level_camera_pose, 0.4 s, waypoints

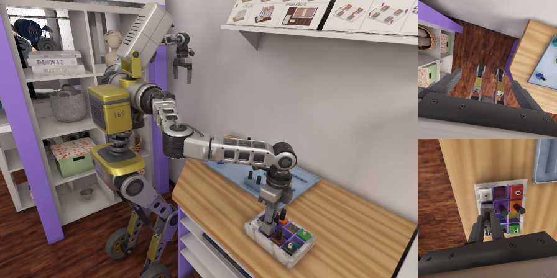R 215 520 566, 0 100 0, 67 0 74, 16. L -133 294 1365, 0 100 0, 69 0 -72, 110. Base. Camera 628, 2 43 90, 100 -5 0
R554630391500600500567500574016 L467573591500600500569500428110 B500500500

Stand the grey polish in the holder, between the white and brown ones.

R554637392500600500566500575000
